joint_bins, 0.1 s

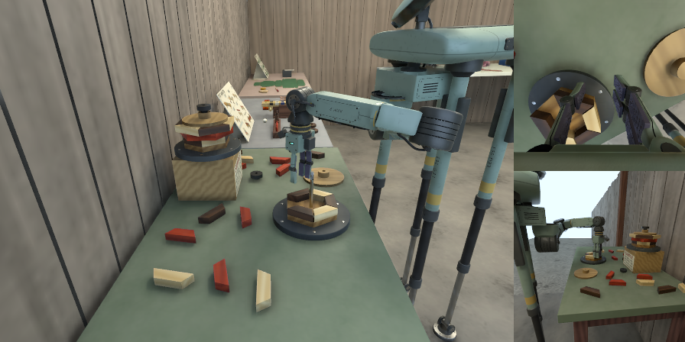R joints -75 103 74 130 70 93 3, 572 41 85, 0 0 -100, -87 -49 0, 47. Torso joints 607. Base. Camera 943 905 531, -23 -88 -42, -96 27 -4

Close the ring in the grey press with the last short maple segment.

128 128 128 128 128 128 128 100 128 130 128 128
